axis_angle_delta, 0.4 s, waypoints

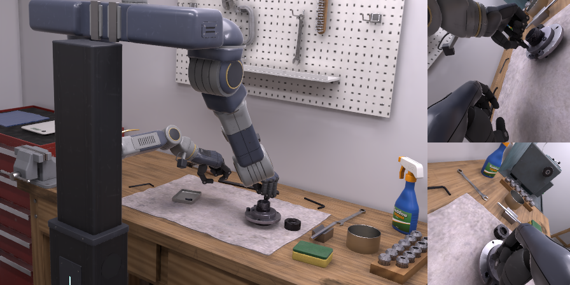R 480 -125 64, 0 1 -100, 10 -100 -1, 0, tips 21 44 80, 17 48 125, 6 44 74, -10 40 66, -22 39 60. L 495 72 71, 42 1 -91, -61 74 -27, 8, tips 17 -30 106, 18 -64 108, 7 -43 74, -10 -40 66, -21 -39 60. Base. Camera -932 -956 677, 78 57 -26, 60 -80 4

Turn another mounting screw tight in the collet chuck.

right position: -0.2 -0.4 0.5; rotation: 0.00 0.00 1.00 36.2; thumb: 0.1 0.0 0.0; index: 0.0 0.1 0.0; middle: 0.0 0.0 0.0; ring: 0.0 0.0 0.0; little: 0.0 0.0 0.1
left position: 0.0 -0.2 0.0; rotation: 0.98 0.04 -0.22 0.1; gripper: 0.9; thumb: 0.0 0.0 0.0; index: 0.0 0.1 0.0; middle: 0.0 0.0 0.0; ring: 0.0 0.0 0.0; little: 0.0 0.0 0.0
base: 0.0 0.0 0.0
